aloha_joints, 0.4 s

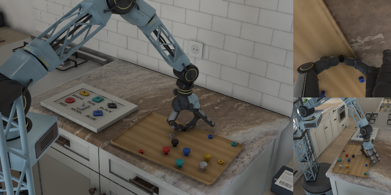R joints 27 58 -12 86 15 35 7, 682 -449 931, 3 -5 -100, 61 -79 5, 12, tips 0 -20 158, 30 120 161, 0 15 160, -30 120 161. Torso joints 679. Camera -863 -718 1913, 85 25 -47, 29 -96 2
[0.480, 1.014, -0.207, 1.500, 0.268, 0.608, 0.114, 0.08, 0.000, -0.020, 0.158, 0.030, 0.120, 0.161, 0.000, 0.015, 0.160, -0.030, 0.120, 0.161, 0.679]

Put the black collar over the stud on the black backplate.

[0.475, 0.983, -0.213, 1.511, 0.263, 0.628, 0.117, 0.00, 0.000, -0.018, 0.157, 0.030, 0.107, 0.170, 0.000, 0.012, 0.159, -0.030, 0.114, 0.166, 0.679]
